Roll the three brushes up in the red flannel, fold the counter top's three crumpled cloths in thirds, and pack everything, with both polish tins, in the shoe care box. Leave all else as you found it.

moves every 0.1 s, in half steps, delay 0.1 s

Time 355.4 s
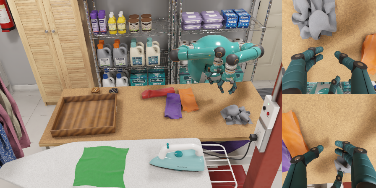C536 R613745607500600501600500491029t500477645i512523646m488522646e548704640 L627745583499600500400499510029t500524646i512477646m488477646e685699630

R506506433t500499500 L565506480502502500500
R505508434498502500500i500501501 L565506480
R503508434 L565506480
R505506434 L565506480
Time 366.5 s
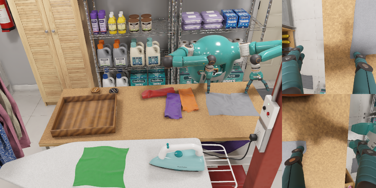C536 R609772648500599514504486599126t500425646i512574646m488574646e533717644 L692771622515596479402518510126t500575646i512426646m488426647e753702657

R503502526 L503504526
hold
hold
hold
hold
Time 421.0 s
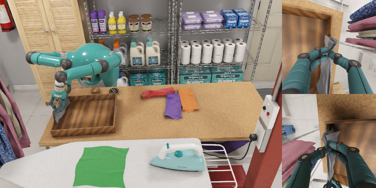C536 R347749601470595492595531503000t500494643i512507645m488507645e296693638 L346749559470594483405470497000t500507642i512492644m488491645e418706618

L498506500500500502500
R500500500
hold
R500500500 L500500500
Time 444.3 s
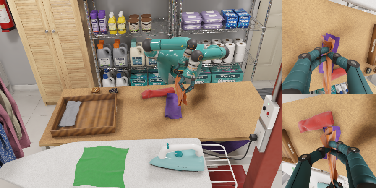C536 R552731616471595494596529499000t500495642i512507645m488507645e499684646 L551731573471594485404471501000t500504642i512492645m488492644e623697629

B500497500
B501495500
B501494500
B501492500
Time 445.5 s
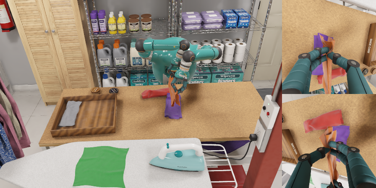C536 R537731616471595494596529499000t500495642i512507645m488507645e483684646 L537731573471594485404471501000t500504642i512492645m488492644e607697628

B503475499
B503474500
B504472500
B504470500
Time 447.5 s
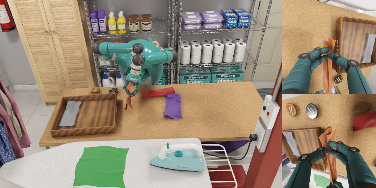C536 R461731613471595494596529498000t500495642i512507645m488507645e406684643 L460731570471594485404471502000t500504642i512492645m488492644e529697625

B505459500
B505460500
B505461500
B504461499
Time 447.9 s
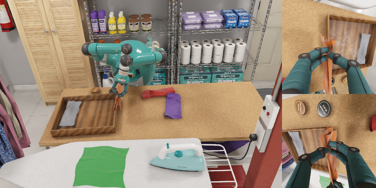C536 R441731612471595494596529498000t500495642i512507645m488507645e388684643 L440731569471594485404471502000t500504642i512492645m488492644e511697625

B504462499
B504462500
B505463500
B505464500
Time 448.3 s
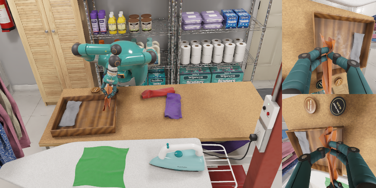C536 R424731612471595494596529498000t500495642i512507645m488507645e371684642 L423731569471594485404471502000t500504642i512492645m488492644e494697624

B504465500
B504466500
B504467500
B504468500
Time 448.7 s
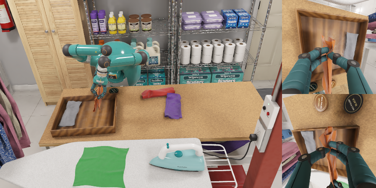C536 R410731612471595494596529498000t500495642i512507645m488507645e356684642 L409731568471594485404471502000t500504642i512492645m488492644e479697624

R500500500 B504469500
B503471499
B503472499
B503474500
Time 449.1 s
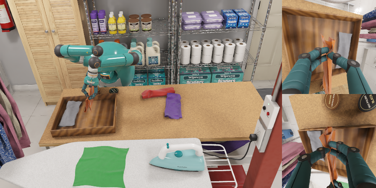C536 R397731611471595494596529498000t500495642i512507645m488507645e343684642 L396731568471594485404471502000t500504642i512492645m488492644e466697623

B503475500
B503477500
B503479500
B502481500
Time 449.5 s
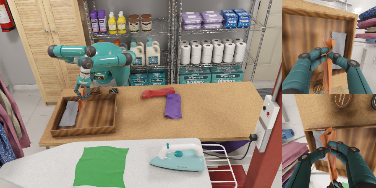C536 R386731611471595494596529498000t500495642i512507645m488507645e332684641 L385731568471594485404471502000t500504642i512492645m488492644e456697623

B502483500
B502484500
B502486500
B501488500
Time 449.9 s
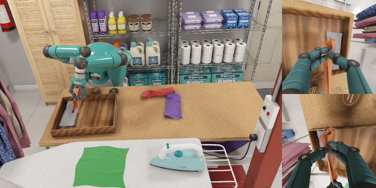C536 R379731611471595494596529498000t500495642i512507645m488507645e325684641 L378731567471594485404471502000t500504642i512492645m488492644e449697623

B501490500
B501492500
B501494500
B500496500
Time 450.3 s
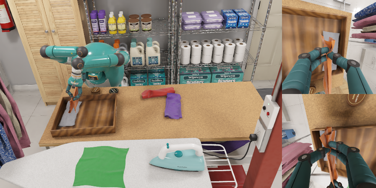C536 R374731611471595494596529498000t500495642i512507645m488507645e322684641 L373731567471594485404471502000t500504642i512492645m488492644e445697623

hold
hold
hold
hold
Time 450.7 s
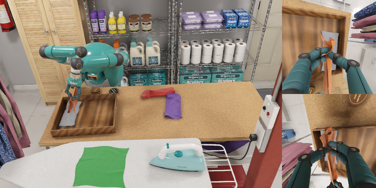C536 R374731611471595494596529498000t500495642i512507645m488507645e321684641 L373731567471594485404471502000t500504642i512492645m488492644e445697623

hold
hold
hold
hold
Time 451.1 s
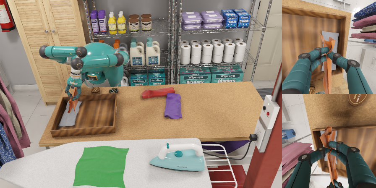C536 R374731611471595494596529498000t500495642i512507645m488507645e321684641 L373731567471594485404471502000t500504642i512492645m488492644e445697623

hold
hold
R499504484500498500500 L499504486500498500500
R497508468500496500500 L498508472500496500500
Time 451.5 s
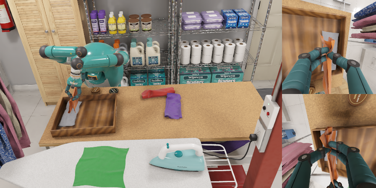C536 R374731609471595494596529499000t500495642i512507645m488507645e321685641 L373731566471594485404471501000t500504642i512492645m488492644e444697623

R497514466500496500500 L496516470500496500500
R496518470500496500500 L497518474500496500500
R497520478498496500500 L498520482500496500500
R499522486498496500500 L498522488
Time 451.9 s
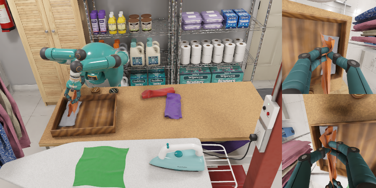C536 R373734603471595493596529501000t500495642i512507645m488507645e322688639 L372734561471594484404471499000t500504642i512492645m488492644e439700622

R499528494 L496528493
R498534498 L497534496
R496542499 L498542500498498502500
R496546499500500502500e494514493 L496546501
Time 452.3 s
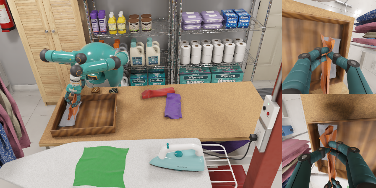C536 R372742602471595492595530502000t500495642i512507645m488507645e321691637 L371742560471594483405470498000t500504642i512492645m488492644e441703620

R498542500e497510495 L498544500500500502500
R500536502 L498536500
R504528501498500502500 L504526501500500502500
R510520500499500504500 L510518500501500504500
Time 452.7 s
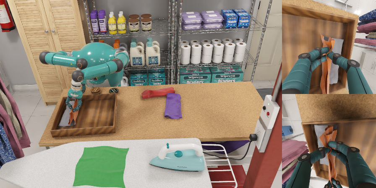C536 R372750602469595492595531502000t500495642i512507645m488507645e321694635 L371750560470594484405469497000t500504642i512492645m488492644e444707619

R518514500501500504500 L520514500499500506500
R525514501501500504500 L525516501499500506500
R531516502499500506500 L531516502499500506500
R535520501500500508500 L535520501500500508500
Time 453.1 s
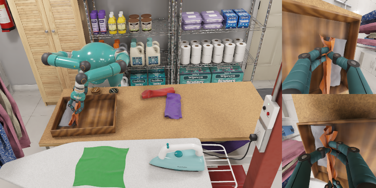C536 R377753602465594492594535502000t500495642i512507645m488507645e327696634 L376753560465592483407465497000t500504642i512492645m488492644e453709619

R539522500500498510500 L539524502500500508500
R541524500500498510500 L541526502502500508500
R541528502500500508500 L541528502502500508500
R539530502499500506500e553514501 L539530500500500508500
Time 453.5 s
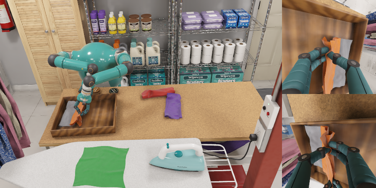C536 R386759602459591492591541503000t500495642i512507645m488507645e339699633 L385759560460590483409459497000t500504642i512492645m488492644e464713619

R537530500499500506500 L535530501500500508500
R533528501499500506500 L533528501499502506500
R529526500499500506500i500487494 L531526500501500506500
R525524501499500504500 L525526501501500506500
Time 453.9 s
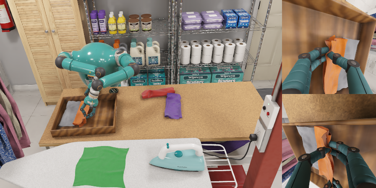C536 R392764603455589492589545503000t500495642i512507645m488507645e350703633 L391764560455588483411455498000t500504642i512492645m488492644e473717621

R523524501499500504500 L521524502
R520522500499500504500 L521520502499500504500
R516520501501500504500 L516518501499500504500
R513516501501500504500 L514516499499500504500
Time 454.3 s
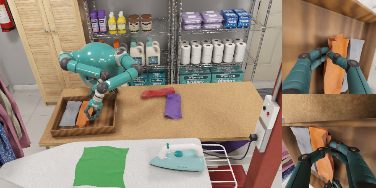C536 R397769603452587491587549502000t500495642i512507645m488507645e356708634 L396769560452586483413451498000t500504642i512492645m488492644e478720623

R506510501 L506510501
hold
hold
hold
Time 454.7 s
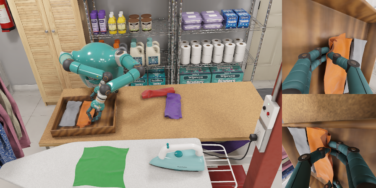C536 R398771603451587492587550502000t500495642i512507645m488507645e358709634 L397771561451586483413450498000t500504642i512492645m488492644e479721623

R502498500t500513493i500489495m500488495 L502500500t500488494i500512495m500512495
Rt500504498i500496498m500496498 L504498499t500497498i500504498m500504498
R504496499t500492502i500506501m500506501 Lt500509503i500494501m500495502e502494500
R504496499t500489503i500508502m500508501 L502496500t500512504i500492502m500493502
R504498501t500483504i500513502m500513502 L504496499t500518504i500487502m500487502
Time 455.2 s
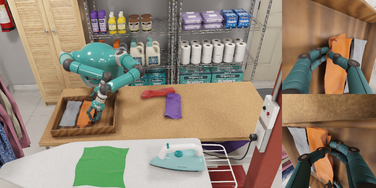C536 R399770603451587492587550502000t500492643i512509645m488509645e359709634 L398771561451586483413450498000t500507643i512490645m488491645e480721623

R502498502t500491502i500507501m500507501 L504498499t500509502i500494501m500493501
R502496500t500492501i500508501m500508501 L504498499t500508500i500492500m500492500
R504496499t500497500i500504500m500504500 Lt500502500i500497500m500497500
Rt500494500i500506500m500506500 L502496500t500505500i500494500m500494500
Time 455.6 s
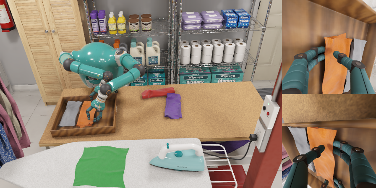C536 R399770603451587492587550502023t500479646i512519647m488519647e359708635 L399770560451586483413450498023t500521646i512481647m488481647e480720624

R504498499t500497500i500503500m500503500 L504496501m500496500
R504496499t500494500i500506500m500506500 Lt500506500i500494500m500493500
R504494501 L502496502
R508482500501500496500 L506482501503500495500m500497500
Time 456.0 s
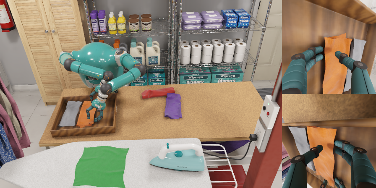C536 R400769603451587492587550502033t500474646i512524647m488525647e360708635 L399769560451586483413450498033t500526646i512475647m488476646e481720624

R512468498502500489500 L512466500504502489500m500498500
R511462496501502485500 L514460499501502487500
R511464496503502487500 L512464500501500487500
R508478498502500491500 L508478500502500491500
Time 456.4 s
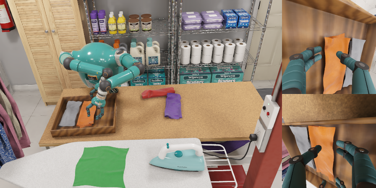C536 R403762602458591493591542502038t500472646i512527647m488527647e358705635 L402762560459590485409458498038t500528646i512473647m488473646e478715624

hold
hold
hold
R490482502501502494500e478480501 L490482502502500491500
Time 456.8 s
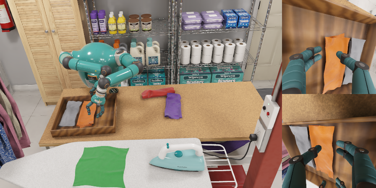C536 R404761602460591493591540503038t500472646i512527647m488527647e358705635 L403761561460590485409459498038t500528646i512473647m488473646e477715623

R479462506503502485500 L480462504505500485500
R473454508504500481500 L473454508507502482500
R473458508504500481500 L473456506506502480500
R477458507505502483500 L475456505506502480500
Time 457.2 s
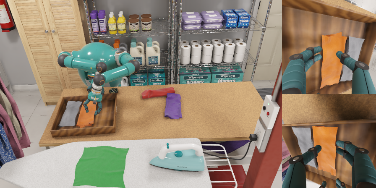C536 R400753604470595496595530503038t500472646i512527647m488527647e346698634 L399753562470595489405469497038t500528646i512473647m488473646e466709621

R477456507505502483500 L477456507507502482500
R475456507505502483500 L477458507505502483500
R475460507503500483500e448480505 L477460505505502483500
R485476505502500489500 L484474503504500489500
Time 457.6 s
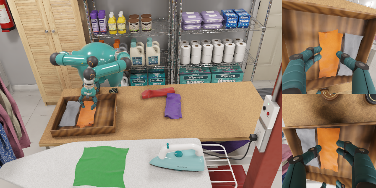C536 R395744605483599499599517503038t500472646i512527647m488527647e334694635 L394744563483598493402483498038t500528646i512473647m488473646e452703621

hold
hold
hold
hold
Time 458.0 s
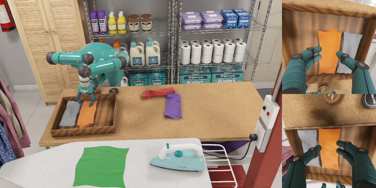C536 R394742606486599500599514503038t500472646i512527647m488527647e333694635 L393742564486599495401486497038t500528646i512473647m488473646e450702621

L498500500
hold
B500501500
B500503500
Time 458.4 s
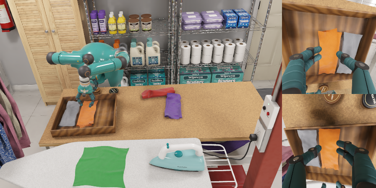C536 R394742606486599500599514503038t500472646i512527647m488527647e333694635 L393742564486599495401486497038t500528646i512473647m488473646e450702621

B499506500
B499508500
B499510500
B499513500
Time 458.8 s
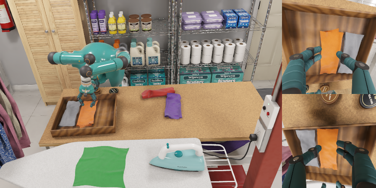C536 R397742606486599500599514503038t500472646i512527647m488527647e336694635 L396742564486599495401486497038t500528646i512473647m488473646e453702621

B499515499
B498517499
B498519500
B498521500
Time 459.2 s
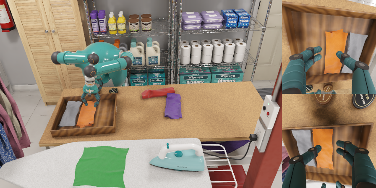C536 R404742606486599500599514503038t500472646i512527647m488527647e344694635 L403742564486599495401486497038t500528646i512473647m488473646e460702621

B498523500
B497525499
B497526499
B497528499
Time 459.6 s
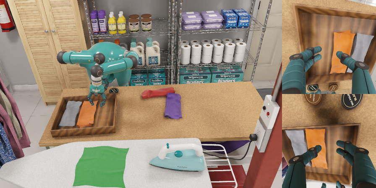C536 R415742606486599500599514502038t500472646i512527647m488527647e354694635 L414742564486599495401486497038t500528646i512473647m488473646e471702621

B497530500
B497531500
B497533499
B497534499
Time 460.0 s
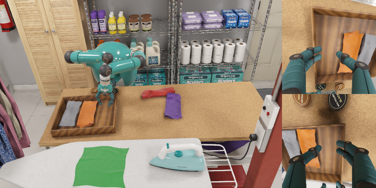C536 R428742606486599500599514502038t500472646i512527647m488527647e368694635 L427742564486599495401486498038t500528646i512473647m488473646e484702621

B497535499
B496536500
B496537500
B496538499
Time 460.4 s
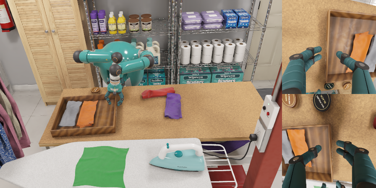C536 R444742606486599500599514502038t500472646i512527647m488527647e383694635 L443742564486599495401486498038t500528646i512473647m488473646e500702621

B496539499
B496540499
B496540499
B496540499
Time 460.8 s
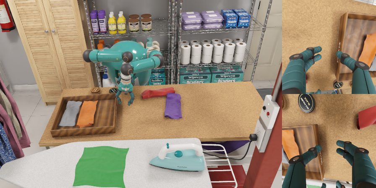C536 R463742606486599500599514502038t500472646i512527647m488527647e401694636 L462742564486599495401486498038t500528646i512473647m488473646e517702621

B496540499
B496540499
B496540500
B496539500
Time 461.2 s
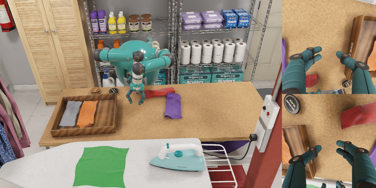C536 R481742606486599500599514502038t500472646i512527647m488527647e418694636 L479742564486599495401486498038t500528646i512473647m488473646e535702620

B496539499
B496539499
B497538499
B497537499
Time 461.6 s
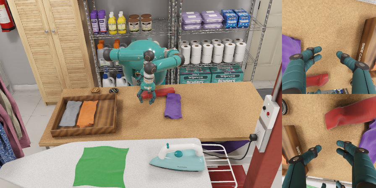C536 R497742606486599500599514501038t500472646i512527647m488527647e435694636 L496742564486599495401486499038t500528646i512473647m488473646e551702620

B496537499
B496536500
B497534500
B497533499
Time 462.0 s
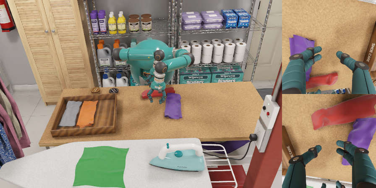C536 R513742606486599500599514501038t500472646i512527647m488527647e451694636 L511742564486599495401486499038t500528646i512473647m488473646e567702620

R498500498 B497532499
B497530499
B497528500
B497527500
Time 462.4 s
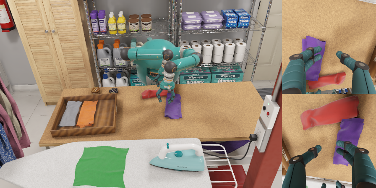C536 R524742606486599500599514501038t500472646i512527647m488527647e464694636 L523742564486599495401486499038t500528646i512473647m488473646e580702620

B497525499
B498523499
B498521500
B498519500
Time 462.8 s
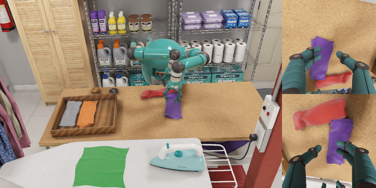C536 R534742606486599500599514501038t500472646i512527647m488527647e474694636 L533742563486599495401486499038t500528646i512473647m488473646e591702620

B498517500
B499515499
B499513499
B499511500
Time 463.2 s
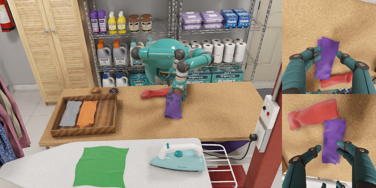C536 R542742605486599500599514501038t500472646i512527647m488527647e481694636 L540742563486599495401486499038t500528646i512473647m488473646e597702619

B499508500
B499506500
B500504500
hold
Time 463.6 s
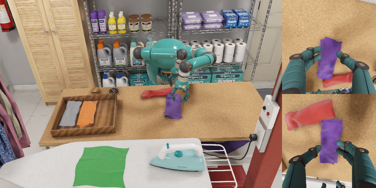C536 R544742606486599500599514501038t500472646i512527647m488527647e484694636 L542742563486599495401486499038t500528646i512473647m488473646e600702619

hold
hold
hold
hold
